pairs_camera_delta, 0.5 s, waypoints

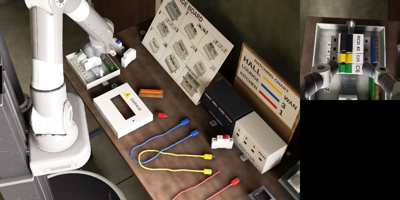R -247 -189 1977, -25 23 94, 85 -42 32, 38, tips 0 -32 175, 30 90 178, 0 30 178, -30 91 178. Camera 1521, 0 -62 -79

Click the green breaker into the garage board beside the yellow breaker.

position x=+0 y=+0 z=+0 rotation rx=+0.1 ry=-0.1 rz=-0.1 grip=+1 thumb thumb_x=+0 thumb_y=-2 thumb_z=+0 index index_x=+0 index_y=+0 index_z=+0 middle middle_x=+0 middle_y=+2 middle_z=+0 ring ring_x=+0 ring_y=+0 ring_z=+0
